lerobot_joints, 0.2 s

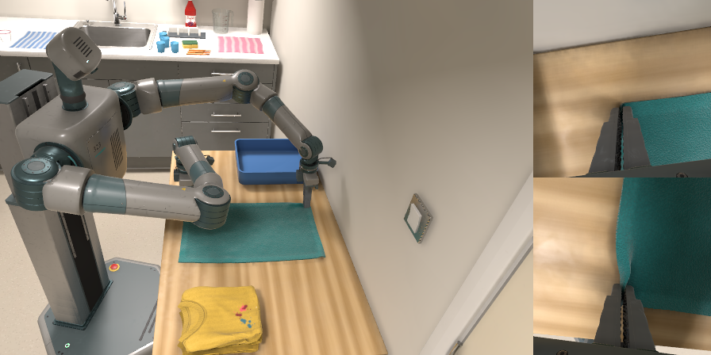R joints 81 -9 -98 115 -101 90 109, 321 148 795, 1 -3 -100, 28 -96 4, 4. L joints 98 29 -122 69 105 -62 52, 762 271 796, 10 -1 -100, 28 -96 4, 4. Torso joints 631. Base. Camera 704 -914 1798, -7 79 -61, 98 16 8
{"right_j1.pos": 80.8, "right_j2.pos": -9.3, "right_j3.pos": -98.4, "right_j4.pos": 115.0, "right_j5.pos": -100.9, "right_j6.pos": 89.7, "right_j7.pos": 108.8, "right_grip.pos": 3, "left_j1.pos": 97.6, "left_j2.pos": 28.9, "left_j3.pos": -122.1, "left_j4.pos": 68.6, "left_j5.pos": 104.7, "left_j6.pos": -61.6, "left_j7.pos": 51.7, "left_grip.pos": 3, "t1.pos": 631.3, "forward.pos": 0.0, "left.pos": 0.0, "turn_left.pos": 0.0}

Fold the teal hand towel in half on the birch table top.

{"right_j1.pos": 80.6, "right_j2.pos": -9.1, "right_j3.pos": -98.7, "right_j4.pos": 114.9, "right_j5.pos": -101.0, "right_j6.pos": 89.7, "right_j7.pos": 108.6, "right_grip.pos": 2, "left_j1.pos": 97.3, "left_j2.pos": 28.6, "left_j3.pos": -122.1, "left_j4.pos": 68.3, "left_j5.pos": 104.7, "left_j6.pos": -61.4, "left_j7.pos": 51.7, "left_grip.pos": 2, "t1.pos": 630.8, "forward.pos": 0.0, "left.pos": 0.0, "turn_left.pos": 0.0}
